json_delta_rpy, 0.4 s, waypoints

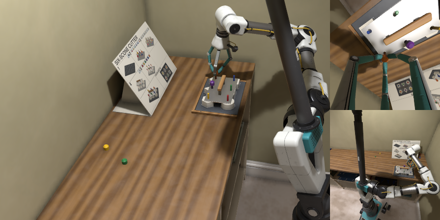R 610 -358 86, 17 -1 -99, 70 70 11, 17, tips 0 -15 199, 13 7 199, -13 8 199. Base. Camera -119 1110 1074, 47 -66 -59, -84 -53 -7

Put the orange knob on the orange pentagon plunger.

{"arm": {"position": {"x": 0.7, "y": -0.4, "z": -7.1}, "rotation": {"roll": 0.0, "pitch": -0.1, "yaw": 0.0}, "grip": 0.01, "thumb": {"thumb_x": 0.0, "thumb_y": 7.2, "thumb_z": -2.1}, "index": {"index_x": -10.1, "index_y": -5.9, "index_z": -3.4}, "middle": {"middle_x": 10.0, "middle_y": -6.1, "middle_z": -4.1}}, "base": {"forward": 0.0, "left": -0.1, "turn_left": 0.0}}
